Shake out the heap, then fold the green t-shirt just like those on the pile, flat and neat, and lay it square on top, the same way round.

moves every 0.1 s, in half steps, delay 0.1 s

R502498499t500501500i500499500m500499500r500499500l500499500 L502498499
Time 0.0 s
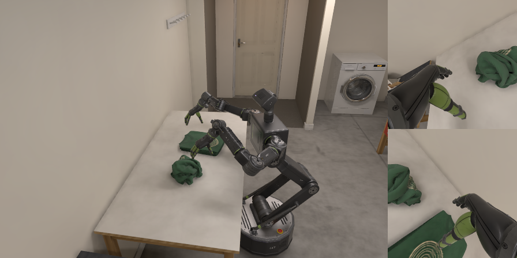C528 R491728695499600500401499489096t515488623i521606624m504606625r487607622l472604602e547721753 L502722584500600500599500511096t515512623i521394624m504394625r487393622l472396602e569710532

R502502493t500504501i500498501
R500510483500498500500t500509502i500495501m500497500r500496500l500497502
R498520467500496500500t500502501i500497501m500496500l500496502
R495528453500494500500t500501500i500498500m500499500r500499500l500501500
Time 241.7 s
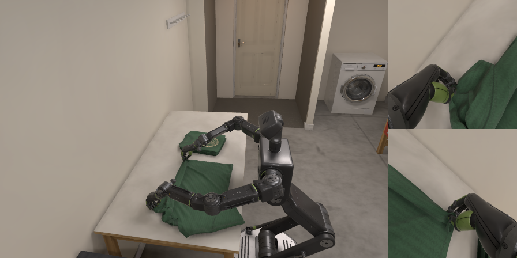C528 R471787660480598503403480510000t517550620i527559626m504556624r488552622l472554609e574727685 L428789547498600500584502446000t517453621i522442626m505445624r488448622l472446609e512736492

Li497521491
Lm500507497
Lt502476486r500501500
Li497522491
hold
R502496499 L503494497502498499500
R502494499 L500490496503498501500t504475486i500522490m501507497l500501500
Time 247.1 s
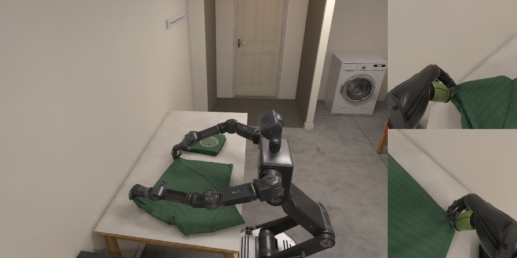C528 R453786665480598503403479513000t517550620i527559626m504556624r488552622l472554609e560728675 L398769550450583525574556463000t517453621i518442626m504448623r488450622l472448609e511739503

hold
hold
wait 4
R504492499499500498500 L506502498
R504488499 L506508500501500502500
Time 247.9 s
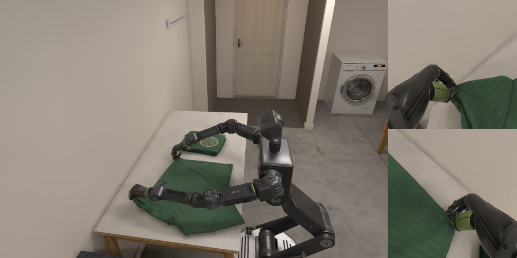C528 R453786665480598503403479513000t517550620i527559626m504556624r488552622l472554609e560728675 L398769550450583525574556463000t517453621i518442626m504448623r488450622l472448609e511739504

R504484499499500498500 L506512500
R506484498500500496500 L506516498503500503500
R506486498500500496500 L508520499503500503500
R507492495500500496500 L508524499501500504500
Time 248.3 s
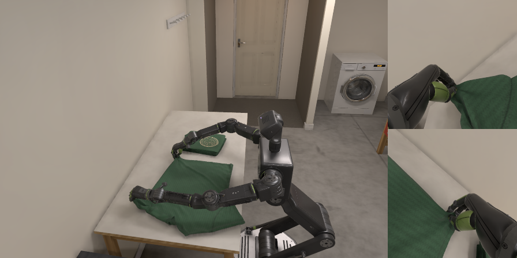C528 R454783665482598502402482513000t517550620i527559626m504556624r488552622l472554609e560727675 L398773550449582526573558464000t517453621i518442626m504448623r488450622l472448609e512741504

R511498496500500494500 L508520499
R515504494499500492500 L511520500
R515512494497500493500 L510518498
R515516494498500494500 L510514498
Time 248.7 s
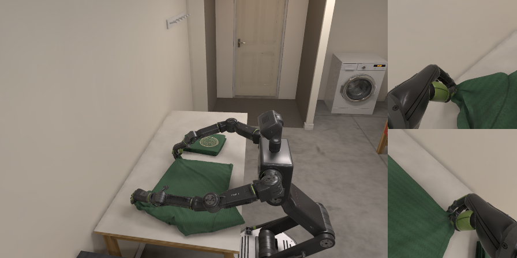C528 R456784664487599502402487513000t517550620i527559626m504556624r488552622l472554609e560726675 L399778550447581526573559464000t517452621i518442626m504448623r488450622l472448609e513745504

R513516495500500496500 L511510500
R511512496 L510506498
hold
R504500499499500498500
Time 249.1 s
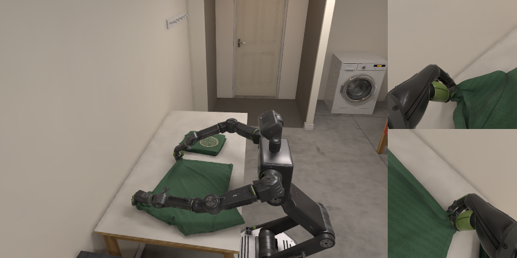C528 R458787663490599501401490513000t517550620i527559626m504556624r488552622l472554609e560727676 L400781550447581526573559464000t517452621i518442626m504448623r488450622l472448609e513747503

hold
hold
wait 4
R501496497t502520489i493481492m500493497 Lt502478487i502521491m500504498r500499500
R502494499t500506497i494489496m500498499r500504500l500504500 L504494500t500492496i502512496m500499500r500495500l500495500
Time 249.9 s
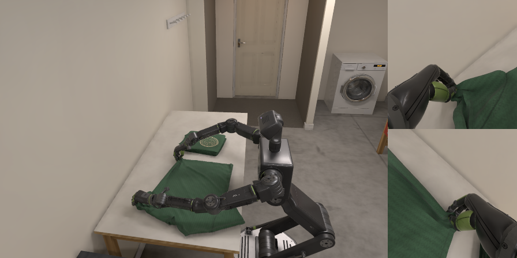C528 R458787663491600501401490513000t517550620i527559626m504556624r488552622l472554609e560727676 L400781550447581526573559464000t517452621i518442626m504448623r488450622l472448609e513747503

R502494499t499489503i496498499m500504501r500508500l500507500 Lt498509502i502501499m500492502r500492500l500492500
Rt500482504i497502499m500506501l500508500 L506494498t498515503i503497499m500491502r500490500l500490500
R502494499t500477504i497505499m501509501r500509500l500508500 L506494498t496520503i502493499m500487502r500492499l500492500
Rt500485502i498505500m500505500r500505500l500506500 Lt498513502i501494500m500494501r500494500l501494500
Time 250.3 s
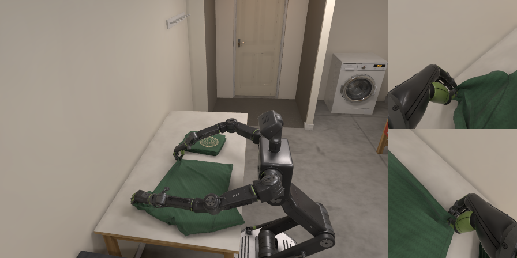C528 R458787663491600501401491513007t515538623i521560625m504560625r488559622l472561609e560727676 L400781550447581526573559464006t516463623i520441625m504441625r488441622l472439609e513747503

R501494497t500491500i500506500m500506500r500507500l500507500 L506494500t499509500i500493500m500493500r500492500l501493500
Rt500496500i501505500m500504500r500506500l500507500 L506494500i500495500m500496500r500493500l500493500
R503494497t500496500i501506500m500505500r500507500l500507500 Lt501505500i500494500m500494500r500493500l500493500
Rr500504500l500504500 L504494499
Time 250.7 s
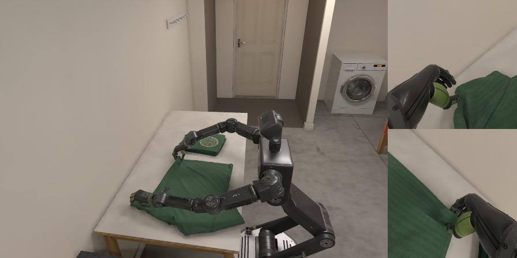C528 R458786663491600501401491513027t515525624i521567625m504568625r488568622l472570609e560727676 L400780551447581526572559464027t514474624i521432625m504432625r488432621l472430609e513747502

R502496499m500502500 Lt500502500m500498500
hold
hold
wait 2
R504486499t500499500i500501500m500501500r500501500l500501500 L507486497499502498500t500501500m500499500r500499500l500499500e500484489
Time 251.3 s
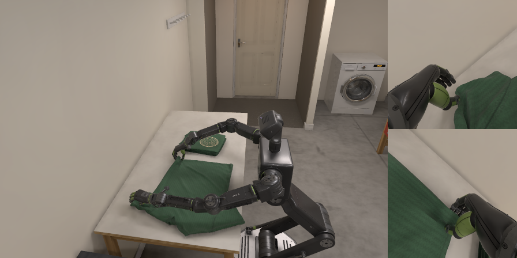C528 R458786663491600501401490513032t515523624i521570625m504570625r488571622l472573609e560727676 L400780550447581526573559464032t515477624i521429625m504430625r488429621l473427609e513746502

R504474499t500497500i500503500m500503500r500503500l500503500 L511472496499502496500t500503500i500498500m500497500r500497500l500497500e495474476
R504460499 L518458491497500493500
R506452498t500497500i500503500m500504500r500503500l500504500 L524454491496500489500t500504500i500495500m500496500r500496500l500496500
R507450495499502498500t500498500r500502500l500502500 L529452487492502486500r500497500
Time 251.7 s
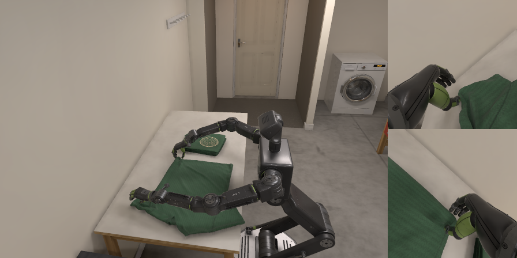C528 R459780663490600501401490513037t515521624i521573625m504573625r488573622l472575609e561725676 L402774550451584525574555462037t515479624i521428625m504427626r488427621l473425609e512742497

R509456496t500498500i500502500r500502500l500502500 L535460486492504484500t500505500i500495500m500495500r500495500l500495500
R511460496501502497500t500498500m500501500 L538464483491504482500
R516466496500502496500t500498500i500502500m500501500r500502500l500502500 L540470482491504482500t500506500i500495500m500495500r500495500l500495500
R519466495499502496500m500501500 L544472481491504482500
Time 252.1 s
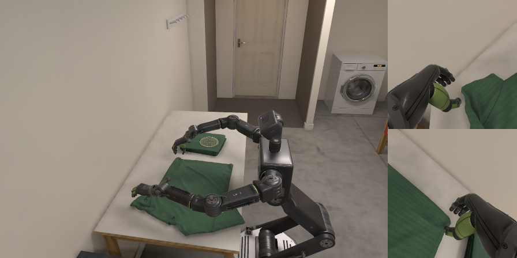C528 R460771663492600501401492514042t515519624i521575625m504575625r488576622l472578609e562721677 L409766546462590520580543457047t515484624i521422625m504422626r487422621l473419609e513734488

R524468495499502496500t500498500m500502500r500502500e508480505 L547474478488504481500t500505500i500495500m500495499r500495500l500495500
R528470494501502497500l500501500e514478508 L553476475488504481500
R531474492501502497500i500501500l500501500 L555478475491504482500t501505500i500495500m500495500r500495500l500496500
R536478493500502496500r500501500l500501500 L558482471491504482500
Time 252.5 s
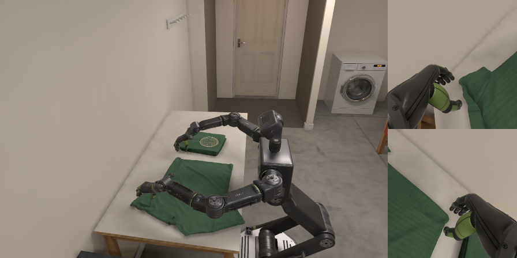C528 R466765662495600501401494516045t515517624i521576625m504577625r488578622l472579609e565716679 L420761541475596513583528452057t514489624i521417625m504417625r487416622l472414609e515728480

R538478492499502496500t500498500i500502500m500501500r500501500l500502500 L561484470490504480500t500505500i500495500m500496500r500495500l500497499
R541482490499502496500r500501500e512496508 L564484467490504480500m500497500l500497499e516476464
R544486492500502496500m500502500r500502500e524490512 L566488466491506482500t500505500i500496500m500496500r500496500l500496499
R544488492500502496500m500501500r500501500e527490513 L564492467489504483500m500497500r500497500
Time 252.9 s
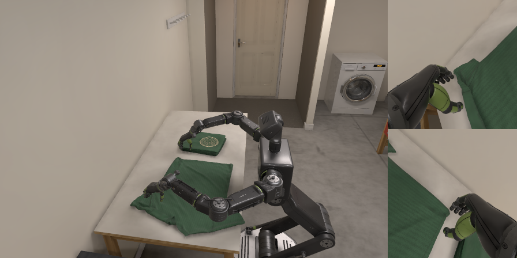C528 R474761660498600501402498518048t514515624i521578625m504578625r488578622l472581609e570714682 L434758534489599507584513448067t515494624i521412625m504412625r487411622l472409609e518724472

R539490491499502498500i500501500m500501500r500501500l500501500e522498513 L558492471492504484500t500503500i500497500m500497500r500497500l500498499
R529498493499502498500e516500509 L545496478494502490500
R522498496e510498505 L531496486495502493500
Re505500502 L516498492
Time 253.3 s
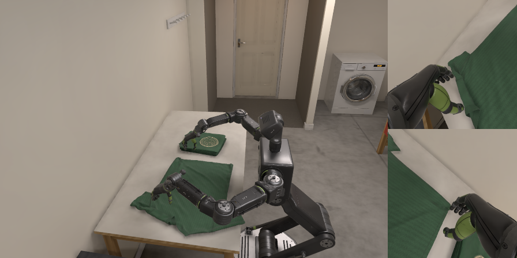C528 R481760658499600500402499519049t514515624i521579625m504579625r487580622l472582609e575713684 L445758528498600501584502446074t515498624i521408625m504409625r487408622l473410609e523721464

hold
R502498499 L502498499
hold
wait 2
L500502506t500501500i500499500m500499500r500499500l499495498
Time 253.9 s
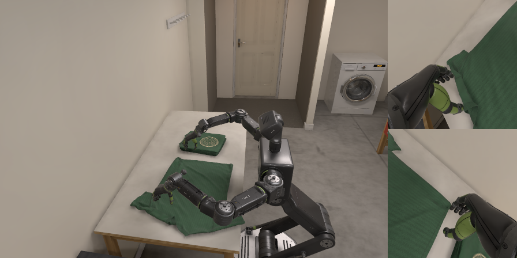C528 R482760658499600500402499519049t514515624i521579625m504579625r487580622l472582609e576713685 L446758527499600500584501445074t515498624i521408625m504409625r487408622l473410609e523721463

L498508511t500503500i500497500m500496500r500497500l499493498
L496518519t500503500
L495524526500502500500t500505500i500496500m500495500r500495500l500494497
L493528531i500496500
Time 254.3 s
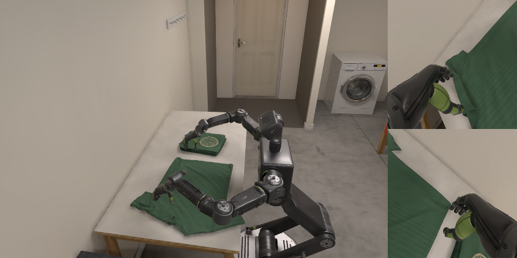C528 R482760658499600500402499519049t514515624i521579625m504579625r487580622l472582609e576713685 L446761531500600500583500445080t515501624i521406625m504405625r487405622l472404607e522722465

L493534531500502500500t500505500i500495500m500496500r500495500l500497499
L494538530t500504500m500496500r500496500l500497499
L495538526500502500500t500505500i499496500m500495500r500495500l500496498
L498538522i499496500m500496500r500496500
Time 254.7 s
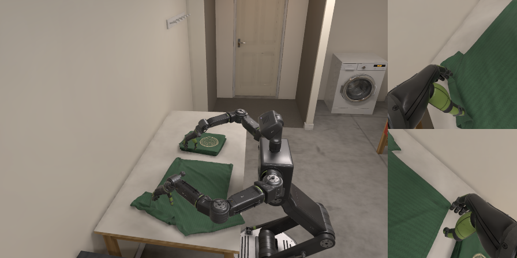C528 R482760658499600500402499519049t514515624i521579625m504579625r487580622l472582609e576713685 L444769537500600500583500444092t515507624i522400625m504400625r487399622l472400605e519725470

L497538520500502500500t500503499i500496499m500496500r500496500l500497498
L498542518
L500546517500502500500t500503499i500497499m500497500r500498500l499497498
L501548515l499496498
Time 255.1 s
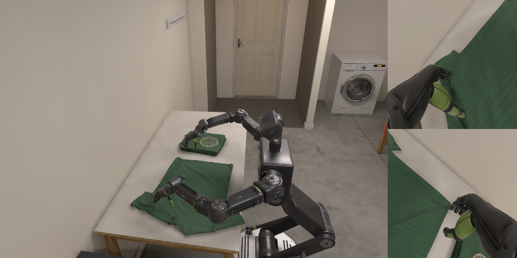C528 R482760658499600500402499519049t514515624i521579625m504579625r487580622l472582609e576713685 L443778542501600500582499443096t515510623i521398625m504395625r487395622l473399604e517729474

L498544507i500497499r500499500
L495534491
L489522476
L482508464
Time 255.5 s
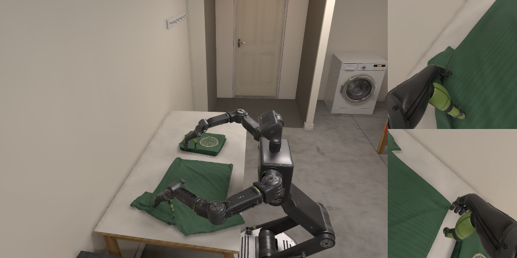C528 R482760658499600500402499519049t514515624i521579625m504579625r487580622l472582609e576713685 L442787542501600500582499442096t515512623i521394624m504394625r487393622l472396602e517734476

L480500459e502498495
L478496455e502496495
L478496455e501500497
L480498454
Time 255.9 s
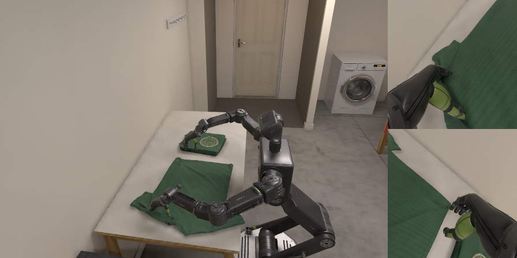C528 R482760658499600500402499519049t514515624i521579625m504579625r487580622l472582609e576713685 L437788533500600500582500442096t515512623i521394624m504394625r487393622l472396602e517734474

L480500454
L477498451
L474496450
L472498451
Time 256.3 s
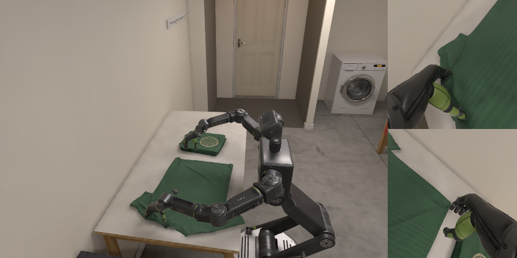C528 R482760658499600500402499519049t514515624i521579625m504579625r487580622l472582609e576713685 L431788523501600500582500442096t515512623i521394624m504394625r487393622l472396602e518735474

L472498451
L476498456
L482496460t500499500i500501500m500501500r500501500l500501500
L491492471
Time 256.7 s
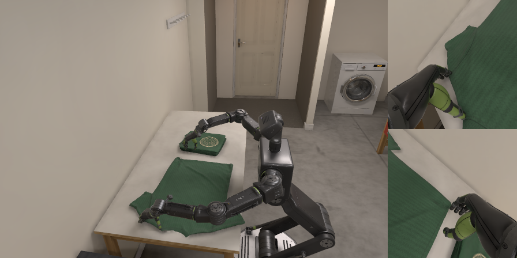C528 R482760658499600500402499519049t514515624i521579625m504579625r487580622l472582609e576713685 L425788513501600500582499442096t515512623i521394624m504394625r487393622l472396602e517736477

L499482481t500495502i500502501r500504500l500503502
L506462489t500498501m500503500r500503500l501503502
L510446492t500496501i500504501m500505500r500504500l500502501
L512444498t500493501i500505501m500501500r500505500l500504502
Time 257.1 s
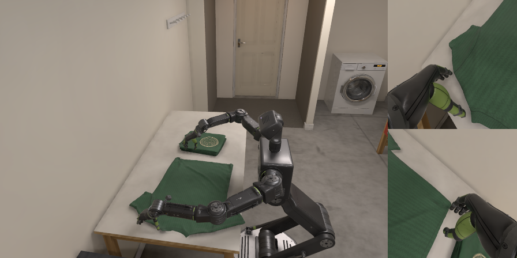C528 R482760658499600500402499519049t514515624i521579625m504579625r487580622l472582609e576713685 L425783509500600500582500442096t515509624i521397625m504396625r487397622l472399604e517734476

L515452501500498500500t500496500i500504500m500504500r500504500l500502501e502476484
L518456502t500493501i500503500r500502500e505476481
L522460502502496499500t501485502i500507501m500506500r500502500l500502501e510482477
L527462504t500497500i500501500m500501500e513482473
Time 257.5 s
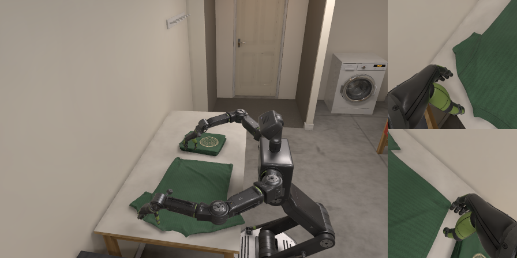C528 R482760658499600500402499519049t514515624i521579625m504579625r487580622l472582609e576713685 L428773509500600500582500443085t515502625i521403626m504401625r487401622l472401605e518729472

L532460505500498500500t500491500i500505500m500503500r500504500l500503501
L537464507500496500500t500506498i500500499m500504500l500501500
L540466508500496500500t500496500i500503500r500504500l500503501
L545468511t500504499i500501500m500504500r500503500
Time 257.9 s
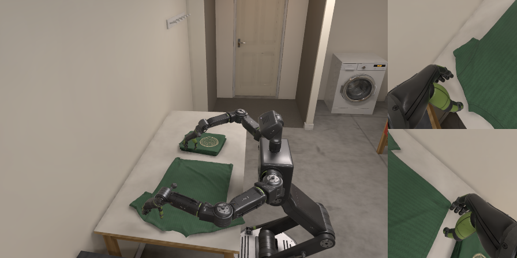C528 R482760658499600500402499519049t514515624i521579625m504579625r487580622l472582609e576713685 L435765510500600500584500446075t515496625i521407626m504405625r487405622l472404606e522725465

L547470512500498500500t500493500i500504500m500502500r500504500l500503502
L546474512500496500500t500502499i500502499m500503500
L542478514t500494500i500502500r500502500l500502501
L534484510t500503500m500503500
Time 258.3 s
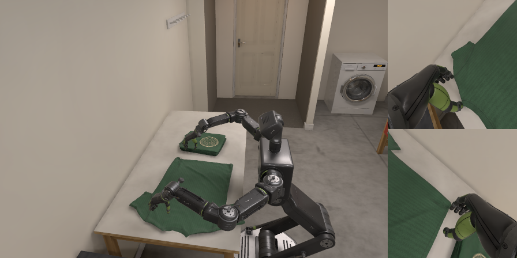C528 R482760658499600500402499519049t514515624i521579625m504579625r487580622l472582609e576713685 L445759513500600500585500448069t515494624i521410625m504408625r487409622l472407608e527723458

L524490508t500502500
L512494504
L504496500500498500500
L502498499
